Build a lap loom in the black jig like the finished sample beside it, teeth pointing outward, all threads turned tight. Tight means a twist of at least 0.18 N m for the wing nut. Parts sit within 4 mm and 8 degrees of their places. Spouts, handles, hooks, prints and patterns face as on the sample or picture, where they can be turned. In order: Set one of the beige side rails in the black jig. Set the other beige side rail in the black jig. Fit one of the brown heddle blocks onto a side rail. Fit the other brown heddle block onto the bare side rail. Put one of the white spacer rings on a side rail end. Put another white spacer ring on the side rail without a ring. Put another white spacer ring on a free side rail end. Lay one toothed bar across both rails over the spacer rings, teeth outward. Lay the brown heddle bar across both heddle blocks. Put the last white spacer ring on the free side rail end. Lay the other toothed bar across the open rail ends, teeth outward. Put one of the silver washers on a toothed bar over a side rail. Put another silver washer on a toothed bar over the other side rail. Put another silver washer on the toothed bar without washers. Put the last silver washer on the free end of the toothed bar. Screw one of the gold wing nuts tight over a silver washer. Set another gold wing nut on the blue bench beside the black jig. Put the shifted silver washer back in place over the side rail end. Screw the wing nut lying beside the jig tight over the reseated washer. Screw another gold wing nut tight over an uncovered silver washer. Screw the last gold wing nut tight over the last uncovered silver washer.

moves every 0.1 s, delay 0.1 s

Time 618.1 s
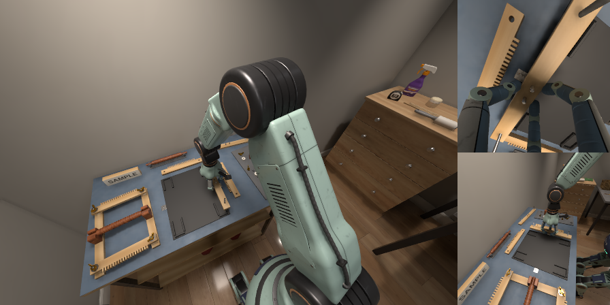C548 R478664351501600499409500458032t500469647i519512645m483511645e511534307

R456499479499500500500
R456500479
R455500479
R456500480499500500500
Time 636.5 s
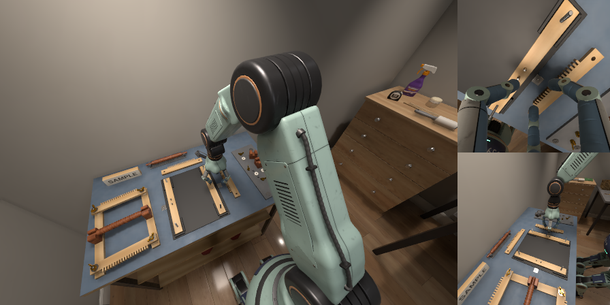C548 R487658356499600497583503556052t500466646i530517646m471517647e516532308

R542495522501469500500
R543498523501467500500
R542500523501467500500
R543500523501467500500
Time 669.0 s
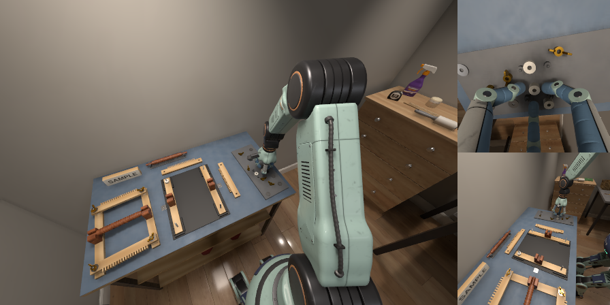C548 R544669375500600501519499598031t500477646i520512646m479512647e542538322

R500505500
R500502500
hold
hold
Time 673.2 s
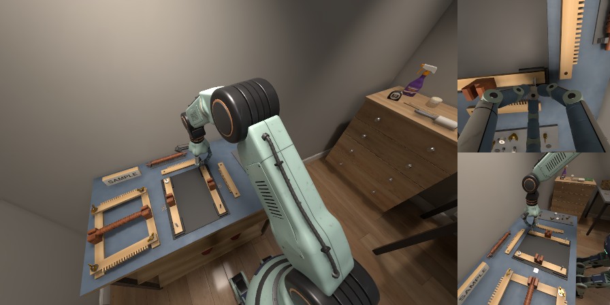C548 R466656377500600501519499598015t500484646i513508646m486507646e506545316

R500505501
R500509501
R500511501
R500511501
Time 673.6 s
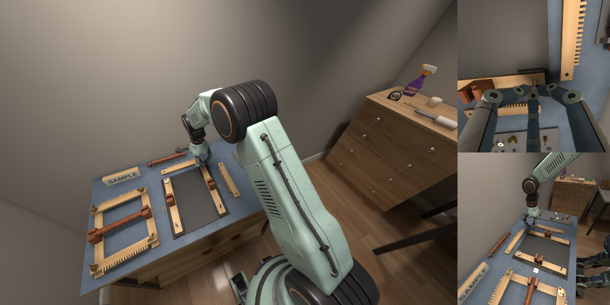C548 R466658377500600501519499598015t500484646i513508646m486507646e506546317

R500511500
R500510500
R500510500
R500511500
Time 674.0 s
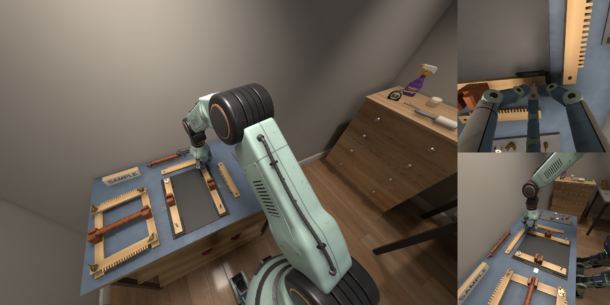C548 R466663377500600501519499598015t500484646i513508646m486507646e505549319

R500511500
R500510500t500506497i494497497m508497496
R500510500
R500510500
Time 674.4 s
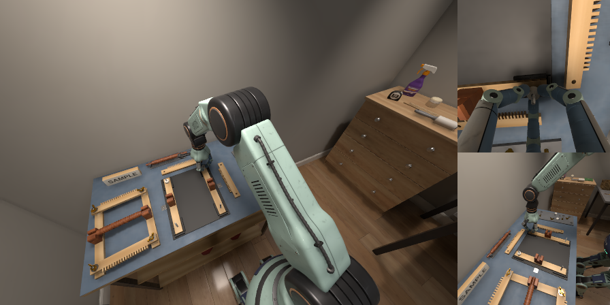C548 R466668377500600501519499598015t500485646i513508646m486508646e504551320

R500506500
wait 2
Rt500504498i495497497m506496497
Rt500501499i498499499m502499499
Rt500499500i501501500m499501500
Rt500497500i503502500m497502500
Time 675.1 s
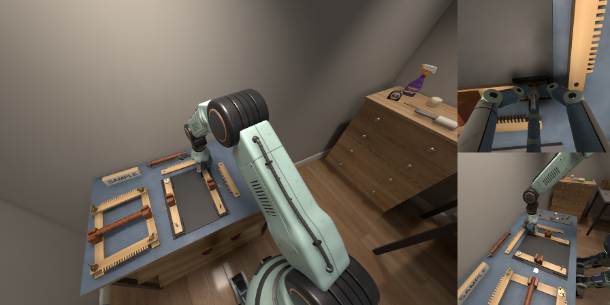C548 R466670377500600501519499598016t500484646i514508646m486508646e504553321

Rt500495500i504503500m496503500
Rt500493500i506503500m494503500
hold
Rt500497501i503501501
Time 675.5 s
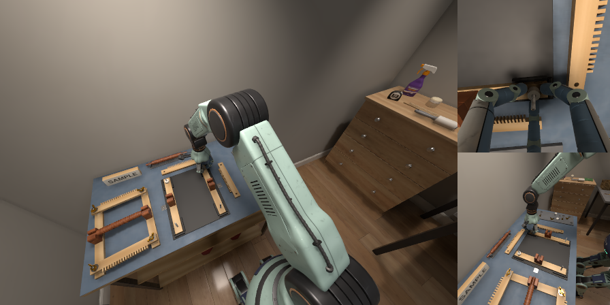C548 R466670377500600501519499598027t500478646i518511646m482511646e504553321

R500499500
R500492500
R500484500
R500476500
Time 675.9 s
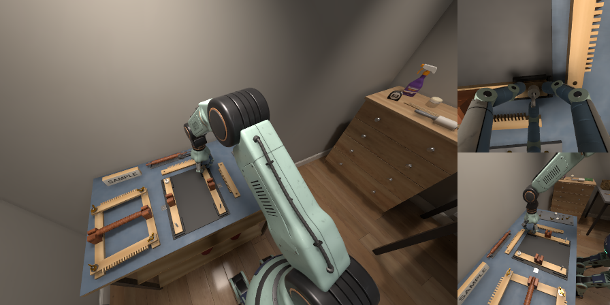C548 R466667377500600501519499598031t500476647i521512647m479512646e504552320

R503472500
R512474501
R524480502500501500500
R538487504
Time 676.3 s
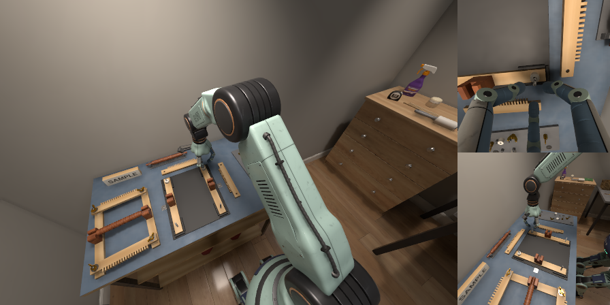C548 R470657377500600501519499598031t500476647i521512647m479512646e507545317

R548493505500502500500
R551498505
R552499504500502500500
R553500505
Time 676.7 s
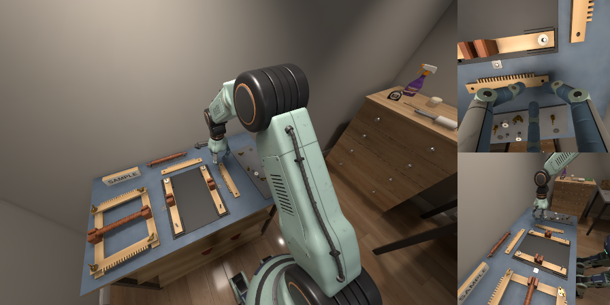C548 R490654379499600501522499598031t500476647i521512647m479512646e517539316

R553500505499502499500
R553500505500502499500
R552500505500502500500
R552500504500502500500
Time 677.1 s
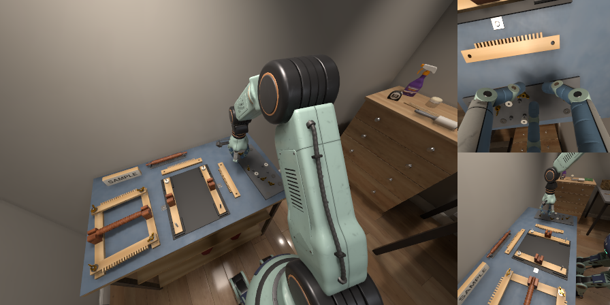C548 R513654381499600501525499597031t500476647i521512647m479512646e527535316

R552501504500502499500
R552503505500502499500
R551506505500502499500
R546513504
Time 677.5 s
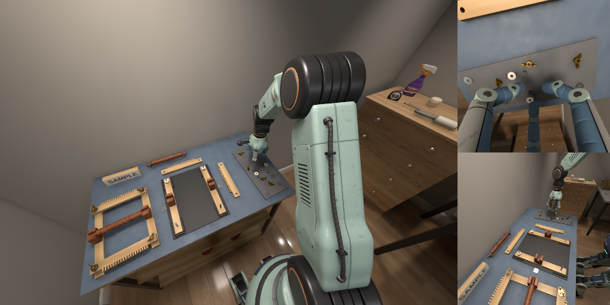C548 R536655383499600501528499596031t500476647i521512647m479512646e537534318

R538519503500501499500
R524519502
R511517501500501500500
R503510501
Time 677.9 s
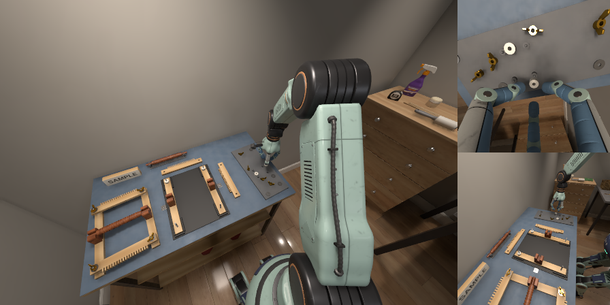C548 R549662384500600501529499596031t500476647i521512647m479512646e544538322

hold
R500500500
hold
R500501500
R500505500
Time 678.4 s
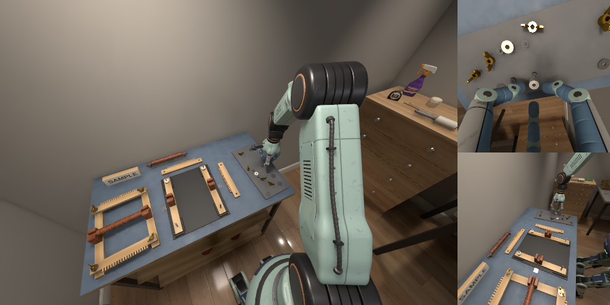C548 R550664385500600501529499596031t500476647i521512647m479512646e545540324

R500510499
R500514499
R500516500
R500514500
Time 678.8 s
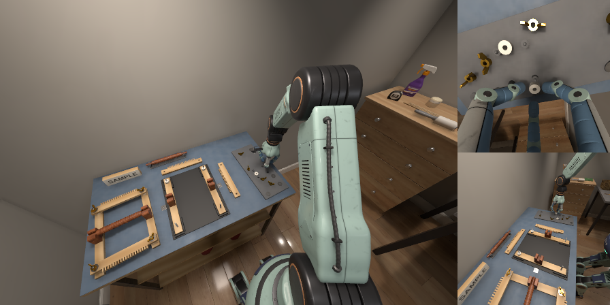C548 R550669384500600501529499596031t500476647i521512647m479512646e545541325

R500509500500500499500
R500505499
hold
hold
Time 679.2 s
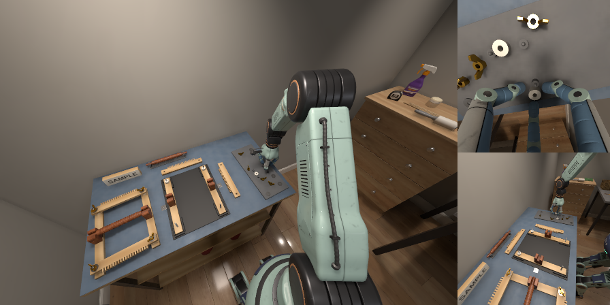C548 R550672384501600501529499596031t500476647i521512647m479512646e545544327

hold
Rt500505500i495497500m504498500
hold
Rt500505500i495497500m504498500
Rt500505500i495497500m504497500
Rt500505500i495497500m504497500
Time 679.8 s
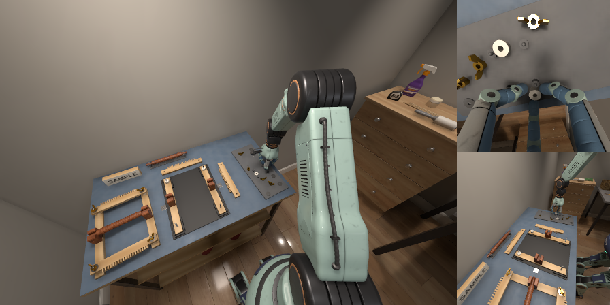C548 R550672384501600501529499596022t500481647i516509647m483510646e545544327

Rt500505500i495497500m504497500
Rt500501499i497499498m501499499
Rt500504497i493496496m505497497
Rt500507496i490495494m509495495
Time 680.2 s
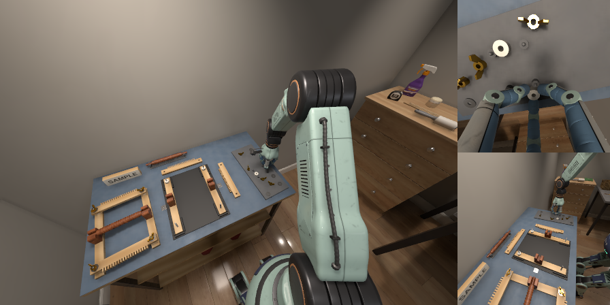C548 R550672384501600501529499596016t500484647i513508648m485509647e545544327

Ri492495496
R500497500m508496496
R500491500i492495496
R500482500
